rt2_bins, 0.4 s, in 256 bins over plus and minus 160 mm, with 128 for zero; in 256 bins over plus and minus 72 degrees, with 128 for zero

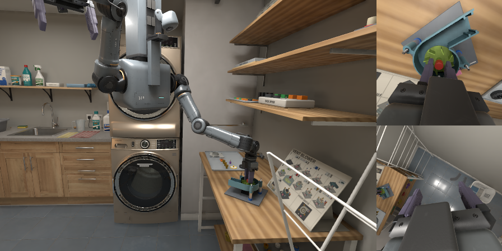R 508 -500 1645, 43 0 -90, 0 -100 0, 94. L 534 381 988, 0 0 -100, -87 49 0, 30. Base. Camera 1054 -633 1515, -71 68 -19, 69 72 3

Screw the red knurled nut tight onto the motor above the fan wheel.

0 128 128 128 128 128 128 0 128 128 128 128 128 125 255 128 128 128
